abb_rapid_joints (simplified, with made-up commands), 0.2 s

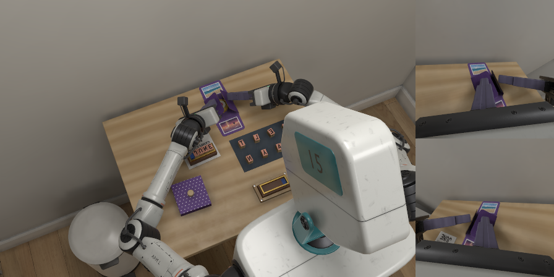R joints 32 35 -34 97 -127 50 32, 619 -131 44, 63 51 -59, 19 -83 -52, 0. L joints 52 19 -62 82 -131 42 44, 623 -61 44, 53 -62 -58, -33 -78 53, 0. Torso joints 328. Base. Camera -31 285 1283, 40 -20 -90, -47 -88 -1
T_ROB_R: MoveAbsJ [31.5,34.9,-34.3,96.6,-127.4,50.0,32.2], v10, fine, tool0;
T_ROB_R: g_MoveTo 0.0;
T_ROB_L: MoveAbsJ [51.8,19.0,-62.2,82.3,-130.7,41.9,44.3], v10, fine, tool0;
T_ROB_L: g_MoveTo 0.0;
Set_torso [328.0];
Set_base [0.0,0.0,0.0];

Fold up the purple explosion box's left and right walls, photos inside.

T_ROB_R: MoveAbsJ [31.5,34.8,-34.3,96.4,-127.4,49.9,32.2], v10, fine, tool0;
T_ROB_L: MoveAbsJ [51.9,18.9,-62.2,82.0,-130.6,41.9,44.2], v10, fine, tool0;
T_ROB_L: g_MoveTo 0.1;
